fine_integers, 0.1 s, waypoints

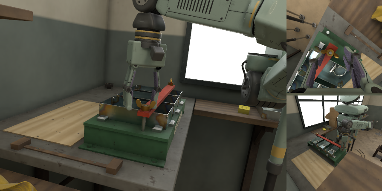R 553 227 144, 1 1 -100, 83 56 1, 56. Base. Camera 405 762 289, 25 -94 -23, -96 -28 9
55252,22687,14407,14649,27731,157,5627,0,0,0

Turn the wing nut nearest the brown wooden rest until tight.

54840,25783,14451,13670,28221,24,5645,-4,-38,-5
